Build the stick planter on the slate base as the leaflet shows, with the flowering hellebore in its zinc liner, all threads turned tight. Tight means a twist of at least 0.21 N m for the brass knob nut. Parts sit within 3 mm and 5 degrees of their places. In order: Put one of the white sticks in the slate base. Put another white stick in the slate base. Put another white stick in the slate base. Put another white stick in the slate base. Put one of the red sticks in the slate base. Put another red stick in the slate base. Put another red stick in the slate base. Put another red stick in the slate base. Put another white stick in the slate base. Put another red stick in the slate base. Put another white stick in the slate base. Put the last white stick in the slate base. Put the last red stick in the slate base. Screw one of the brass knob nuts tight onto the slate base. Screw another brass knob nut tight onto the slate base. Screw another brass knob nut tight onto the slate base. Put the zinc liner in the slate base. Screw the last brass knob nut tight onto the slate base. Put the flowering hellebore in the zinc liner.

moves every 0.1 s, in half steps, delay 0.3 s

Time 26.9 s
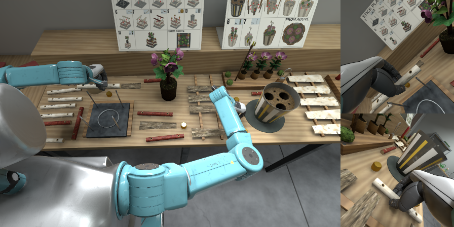C559 R577695363504600500600496503016t515529624i521560626m504561625e553638289 L427648374499600505502505400016t515470625i521439626m504438625e355609338

hold
hold
hold
L499506502
L498516506
L496524507499498497500
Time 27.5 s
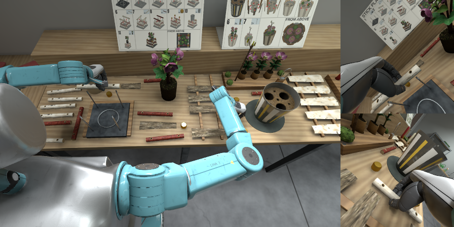C559 R577695363504600500600496503016t515529624i521560626m504561625e553638289 L427648374498600504502504400016t515470625i521439626m504438625e356609339

L496526505
L499526504
L500526500
L500532500
L500546500
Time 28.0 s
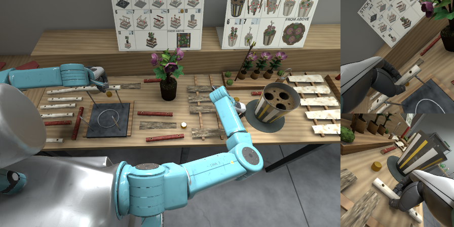C559 R577695363504600500600496503016t515529624i521560626m504561625e553638289 L426654375499600504503504400016t515470625i521439626m504438625e355612338

L499562502
L499578502
L499588502
L500590500
L500582500t501494499i500504499m500502500
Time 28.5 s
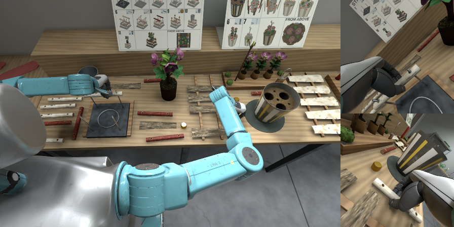C559 R577695363504600500600496503016t515529624i521560626m504561625e553638289 L426668375499600504503504400016t515470625i521439626m504439625e354621338

Ri500491497 L500566500t500499500i500500501m500500501
L500544500t500501500i500499500m500499500
L500520500t500501499i500498499m500498499
Lt500502499i500498499m500497499
Lt500502500i500497500m500497500
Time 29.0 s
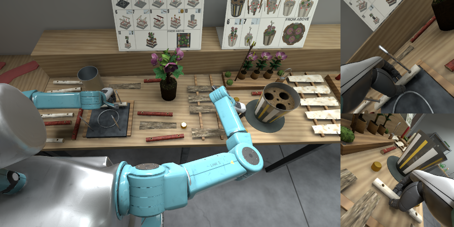C559 R577695363504600500600496503016t515529624i521560626m504561625e553638289 L426687375499600504503504400018t515471625i521438626m504438626e355631336

Lt500504500i500494500m500495500
Lt500502500i500495500
hold
L500488500i500499500
L500466500
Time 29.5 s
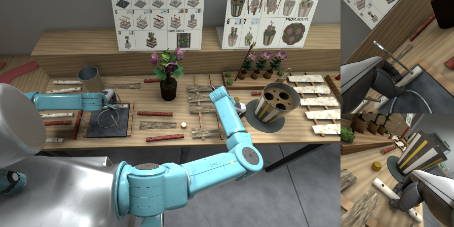C559 R577695363504600500600496503016t515529624i521559626m504561625e553638289 L426688375499600504503504400026t515475624i521434625m504433625e355632335

L500436500i500501500m500501500
L500406500e496448511
L492388504e492434512
L480382508500498500500e485434508
L456398519
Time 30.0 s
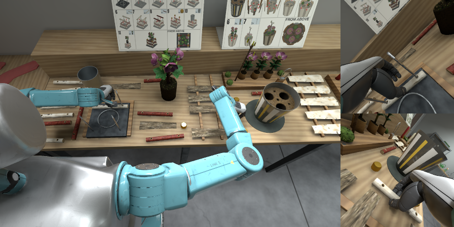C559 R577695363504600500600496503016t515529624i521559626m504561625e553638289 L426678375500600504503504400028t515475624i521432625m504432625e355629336

L423426533500496500500
L399458542497494501500
L387482546497494501500
L385500547500494500500e419498466
L385514546e424502462
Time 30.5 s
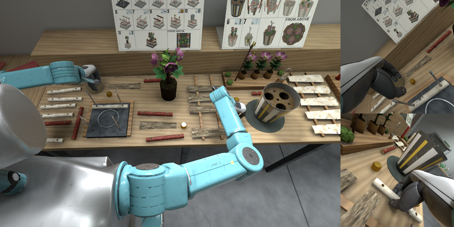C559 R577695363504600500600496503016t515529624i521559626m504561625e553638289 L411652382499600504506504400027t515475624i521432625m504433625e342614335

L390528545500496500500e433512460
L394546544500494500500e446520465
L400564540502494501500
L409576537502494501500
L416582535
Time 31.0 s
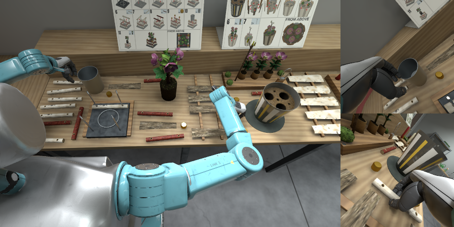C559 R577695363504600500600496503016t515529624i521559626m504561625e553637289 L384656393500600503510503401027t515475624i521432625m504433625e326615328

L421582532500496500500
L432570526
L454550518
L473530512502498501500
hold
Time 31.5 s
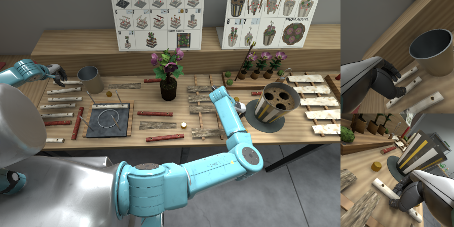C559 R577695363504600500600496503016t515529624i521559626m504561625e553638289 L360676402499600503514503401027t515475624i521432625m504433625e317623320

hold
hold
L500500500
Rt503511498
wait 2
L503520505e505502504
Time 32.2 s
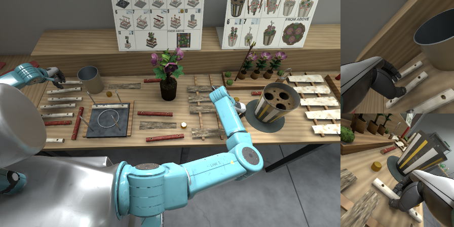C559 R577695363504600500600496503016t515529624i521559626m504561625e553638289 L355682404499600504515504401027t515475624i521432625m504433625e317626319

L504540508e511510506
L502548507501500498500
L501546504t500498500i500503500m500502500
L501540503t500495500i500505500m500505500
L502534501i500505500
L500520500t500496500i500505500m500505500
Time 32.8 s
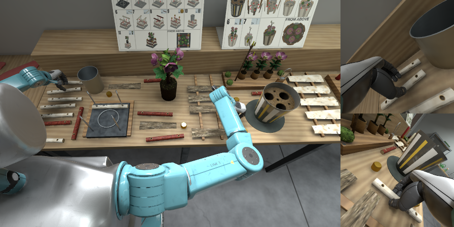C559 R577695363504600500600496503016t515529625i521559626m504561625e553637289 L355688405500600504515504401027t515475624i521432625m504433625e318628319

Lt500501500i500505500m500505500
Li500501500m500502500
Lt500496499i500502499m500500499
Lt501490498i500504498m500500499
Lt501487497i500506498m500501499
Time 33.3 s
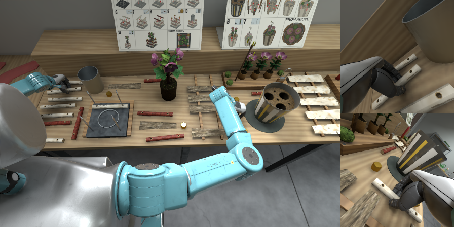C559 R577695363504600500600496503016t515529625i521559626m504561625e553637289 L356695406500600504515504401018t515472624i521439626m504439626e320632320

Lt501489497m500502499
Li500507498m500503499
hold
hold
L502474501
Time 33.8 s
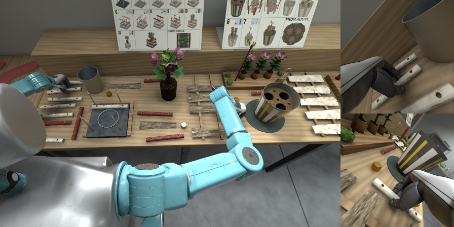C559 R577695363504600500600496503016t515529625i521559626m504561625e553637289 L356695406500600504515504401016t515470624i521439625m504438625e320632319

L502444501
L499408502
L500382500e483444501
L503366499500502500500e486436504
L504368495497508501500e489440501
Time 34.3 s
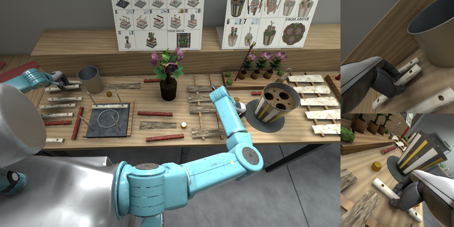C559 R577695363504600500600496503016t515529625i521559626m504561625e553637289 L356684406500600504515504401016t515470624i522439625m504438625e318628319

L518382483497528501500
L534400467500550500500
L543440455500566500500
L549476449500576500500
L552496448498578499500
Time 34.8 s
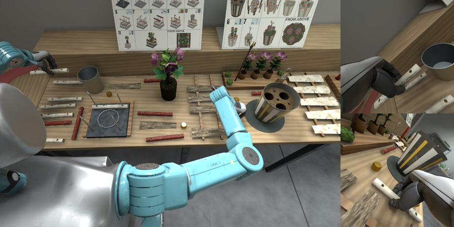C559 R577695363504600500600496503016t515529625i521559626m504561625e553637289 L358654403500600504501504400016t515470624i522439625m504438625e315615319

L552500448498578499500
L553502448498580499500
L553502448500580500500e509506510
L553504448500580500500e516506516
L553502448498578499500
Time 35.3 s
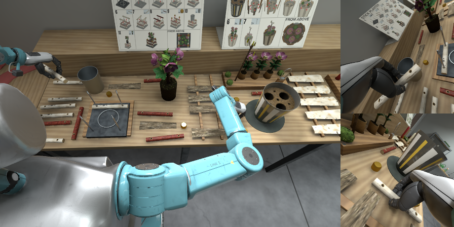C559 R577695363504600500600496503016t515529625i521559626m504561625e553637289 L372648389502600503437504423016t515470624i522439625m504438625e310614315

L553504450498578499500
L553504448498580499500
L553502448498578499500
L553500448498578499500
L553502448500578500500e558500541
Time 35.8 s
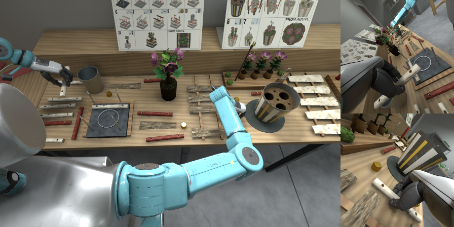C559 R577695363504600500600496503016t515529625i521559626m504561625e553637289 L385649375503600501401504485016t515470624i522439625m504438625e315616319

L553502448500578500500e561496538
L553500448500578500500e567496538
L553500448500578500500
L552502448499578502500
L553500448499578502500e581492528
